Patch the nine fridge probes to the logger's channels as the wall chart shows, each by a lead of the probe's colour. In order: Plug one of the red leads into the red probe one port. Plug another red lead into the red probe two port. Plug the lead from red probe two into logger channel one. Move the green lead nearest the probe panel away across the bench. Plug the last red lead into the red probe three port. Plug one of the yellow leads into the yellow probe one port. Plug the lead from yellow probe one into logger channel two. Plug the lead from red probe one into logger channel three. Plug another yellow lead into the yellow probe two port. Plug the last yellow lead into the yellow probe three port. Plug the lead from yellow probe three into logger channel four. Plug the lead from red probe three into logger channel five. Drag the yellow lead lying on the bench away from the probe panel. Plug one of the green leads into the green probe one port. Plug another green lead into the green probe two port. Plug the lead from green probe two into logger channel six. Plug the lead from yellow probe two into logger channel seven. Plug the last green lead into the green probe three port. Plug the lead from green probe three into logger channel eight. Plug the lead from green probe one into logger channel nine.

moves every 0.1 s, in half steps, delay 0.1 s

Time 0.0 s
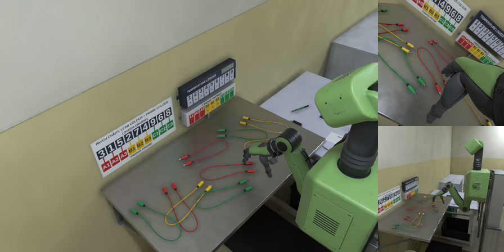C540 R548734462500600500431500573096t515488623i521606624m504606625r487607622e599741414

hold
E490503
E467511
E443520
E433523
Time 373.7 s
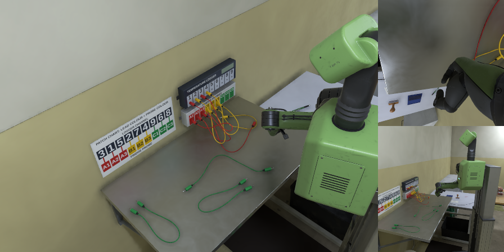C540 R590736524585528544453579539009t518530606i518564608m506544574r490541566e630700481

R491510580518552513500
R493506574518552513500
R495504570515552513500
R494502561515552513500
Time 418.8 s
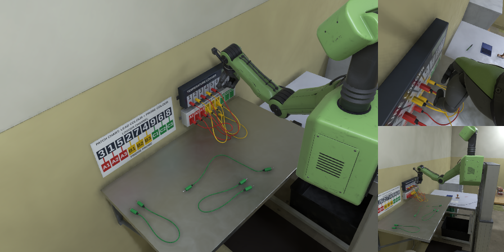C540 R526703556454589496564536568008t518531606i518564608m506543574r490540566e580684490

R600516517531474480500
R587556519535468480500
R571588511535464485500
R558604492533462488500
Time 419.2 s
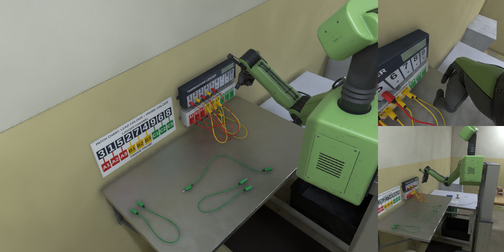C540 R546710558466594509552511585008t518531606i518564608m506543574r490540566e603694485

R551606477531460494500
R538604466522462498500
R523598465513466500500
R505578478504478502500
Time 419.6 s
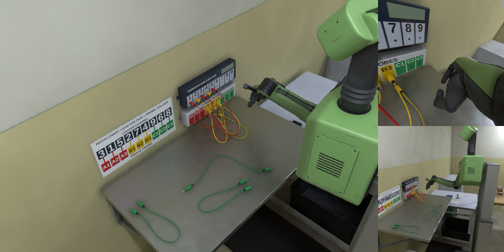C540 R556731554466593518527492596008t518531606i518564608m506543574r490540566e624700473

R493558492499490502500
R489530499
R496510500
hold
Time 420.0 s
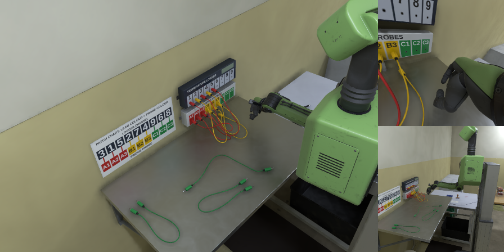C540 R555742552464592515520491598008t518531606i518564608m506543574r490540566e624702471

hold
R482510504497500501500t500501500i500499499
R460524511495498502500t499503499i500496498m500500499r500500499
R439536513494496503500t500500501i500499500m500500501r501500500
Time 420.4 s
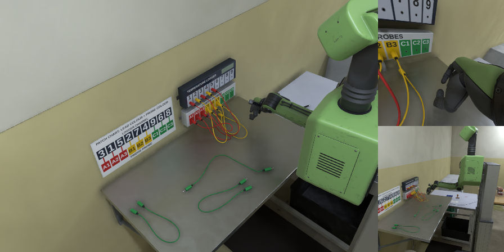C540 R553743552464592514520493598007t518531606i518564607m506543574r490540566e619703471

R434540510492494502500t500502500i500498500m500500499r500500499
R445542505494494503500t501504499i501496499m500500497r500500497
R467540503496496503500t500499500i500499500m500501500r500500501
R488534501497498501500t500501500i500498500m500500501r500501500
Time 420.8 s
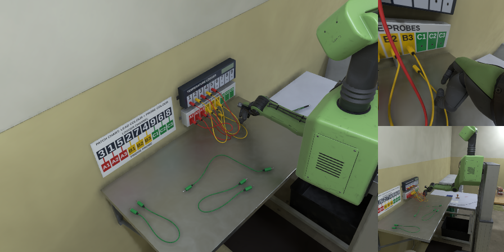C540 R541752554461592508516498599002t518534605i518560607m506543572r490540564e606704472

R498526499499498502500t500499501i500500501m500500502r500500502
R500516500t500503499i500497499m500500499r500500499
R500506500t500499501i500501501m500500501r500500501
Rt499499501
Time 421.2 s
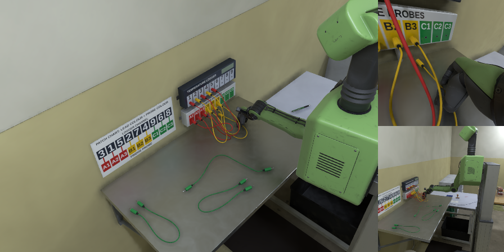C540 R540756554460592506514499599001t518535605i518559607m506543573r490540565e605704471

Rt499502501i500497501
Rt499504500i500495500
hold
Rt500503500i501495500
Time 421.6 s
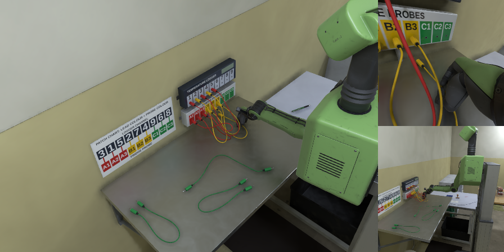C540 R540756554460592506514499599000t517537606i519556608m506543574r490540566e605704471

Ri501495500
Ri501495500
Rt500503500i501495499
Rt500504500i500495498
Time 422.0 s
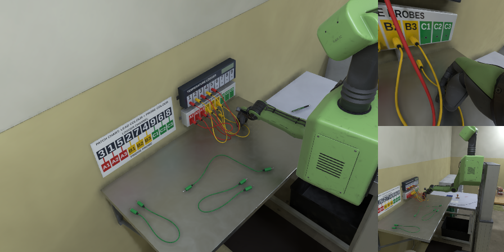C540 R540756554460592507514499599000t518538606i520552609m506543574r490540566e605704471

hold
Rt500501499i500497498
Rt501504497i501495496m500500498r500500498
Rt501506496i502493495m500500497r500500497
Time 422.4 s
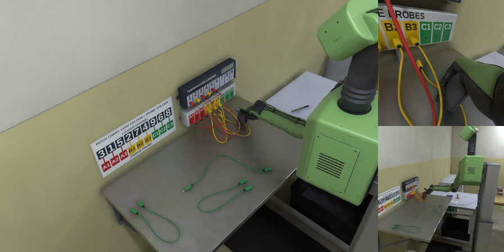C540 R540756554460592507514499599000t517538606i519551609m506543574r490540566e605704471

Rm500500497
Rm500500497r500500497
Rm500500497r500500497
Rm500500497
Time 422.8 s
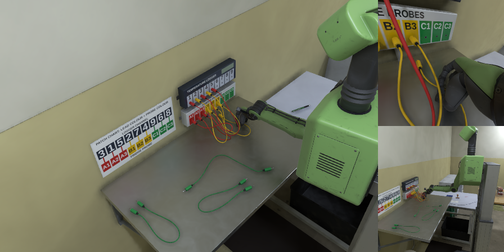C540 R540756554460592506514499599000t519538606i522551608m506543570r490540562e605704471

Rm500500497r500500497
Rm500500497
R502500501m500500497r500501497
R516498508501502498500m500500497
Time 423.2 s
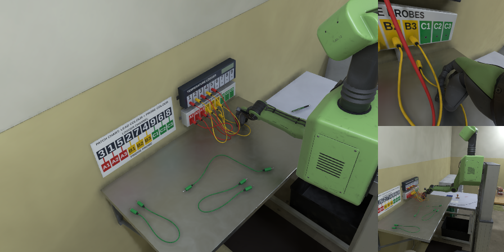C540 R540756554460592506514499599000t519538606i522551608m506543566r490541558e605704471

R535498516504504497500m500501498r500501498
R544498519505504498500t499506497m500501498r500501499
R547498514505504498500t499504498i498496497m500501499r500501499
R546498499t499503499i498497498m500500501r500501501
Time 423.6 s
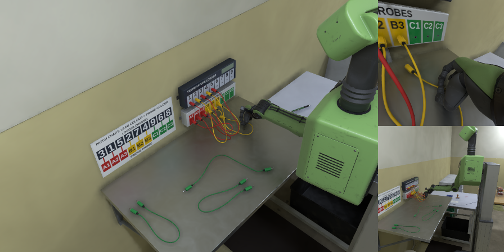C540 R548756557462592510517496598000t519538606i522551608m506544563r490542556e611703472

R543500482503502499500m500500502r500500502
R543500471m500500503
R540500467
R540500467502500501500r500499501
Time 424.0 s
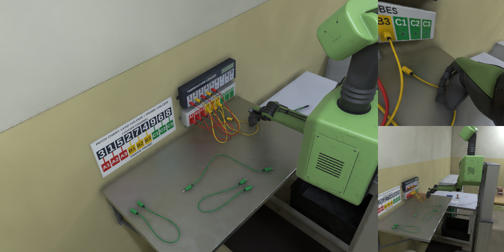C540 R557756552463592512518494598000t518538606i520551608m506544566r490542558e622704469

R538500466
R538500466
R538500466
R538502463500498500500
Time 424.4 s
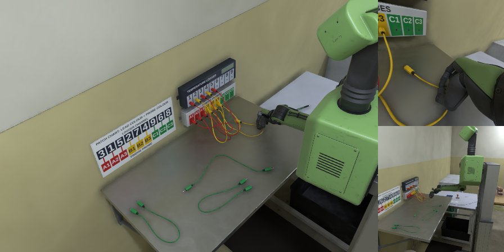C540 R566756546462592513518494598000t518538606i520551608m506544566r490541559e633702465

R536502462
R530502460499498502500
R528500456496498503500
R524500454
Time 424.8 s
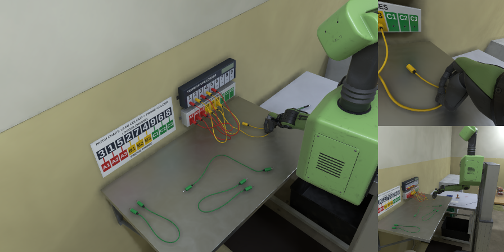C540 R573756537461591511517495598000t518538606i520551608m506544566r490541559e644699461

R524502454496498500500
R523502453496498500500
R524502454496496500500
R524502454495496502500
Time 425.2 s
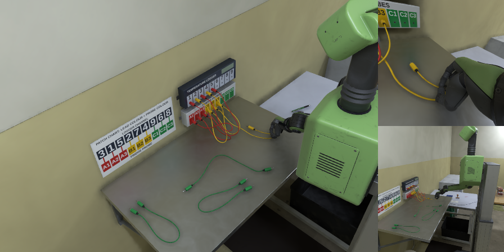C540 R578756528461592508515498599000t518538606i520551608m506544566r490541559e653695458

R524502454495498502500
R521500457494498499500
R519502460494498499500
R513502475
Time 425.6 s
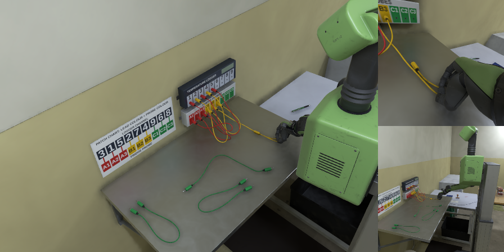C540 R582756519460592504514502599000t518538606i520551608m506544566r490541559e659691456

hold
Rt500503498i500495497
R504502497t500504498m500500499r500501499
Rt500507496i501492495
